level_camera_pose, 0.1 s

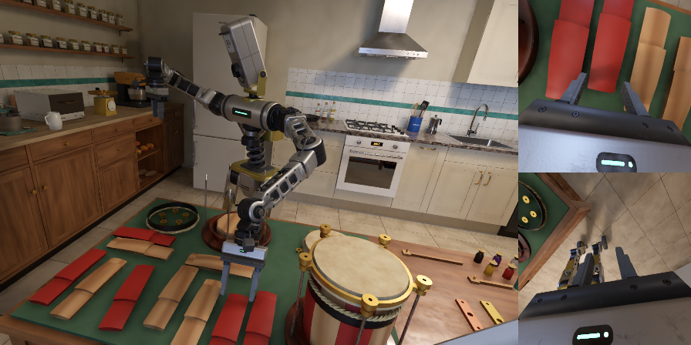R -429 236 1218, 0 100 0, -75 0 67, 40. L -8 533 533, -9 88 -46, -98 0 20, 64. Base. Camera 572, 3 36 93, 100 -8 0
R393559554500600500425500567040 L498633383491588454402500520064 B500500500

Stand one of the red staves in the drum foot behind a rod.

L498636383491588454402500520064
